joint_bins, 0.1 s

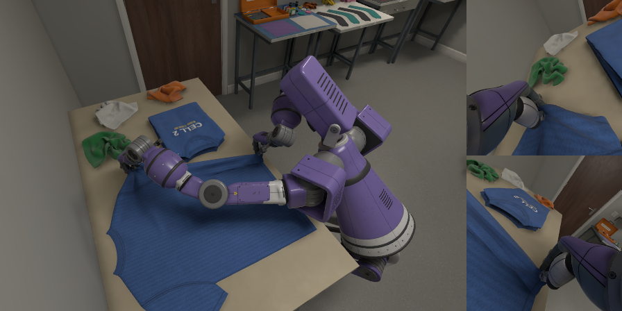R joints 150 0 -92 122 -98 108 -41, 392 72 861, 5 -2 -100, 94 -35 6, 0, tips 14 45 121, 19 59 125, 5 58 124, -12 54 122. L joints 119 48 -47 46 60 -73 -2, 706 480 862, 0 1 -100, -99 -13 0, 0, tips 11 -57 117, 23 -56 125, 4 -63 129, -13 -51 122. Torso joints 224. Base. Camera -39 762 1697, 44 -53 -73, -76 -65 2

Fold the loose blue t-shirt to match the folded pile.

128 128 128 128 128 128 128 0 128 128 128 128 128 128 128 128 128 128 128 128 129 128 128 128 128 127 128 0 128 128 128 128 128 128 128 128 128 128 128 128 128 128 128 128
